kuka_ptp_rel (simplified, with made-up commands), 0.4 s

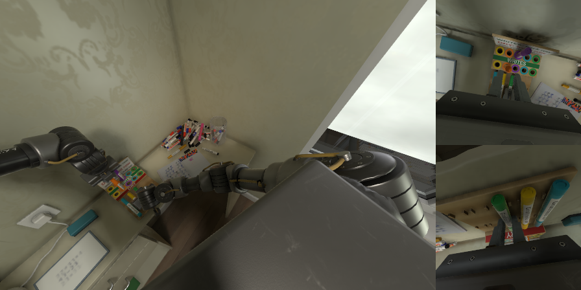R joints 40 -3 -78 65 -8 -54 67, 564 117 27, 59 26 -77, -40 92 0, 15. L joints 93 14 -119 82 -63 -13 2, 629 182 179, 31 14 -94, 39 -92 0, 23. Torso joints 817. Base. Camera 115 -43 759, 54 -36 -76, -56 -83 0

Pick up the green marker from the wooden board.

R: PTP_REL {A1 1.26, A2 3.33, A3 0.79, A4 8.22, A5 -3.73, A6 -4.02, A7 1.79}
R: GRIP(0.2)
L: PTP_REL {A1 0.40, A2 2.60, A3 0.51, A4 3.39, A5 5.24, A6 -1.03, A7 1.49}
L: GRIP(33.9)
SET_torso({t1 -1.5})
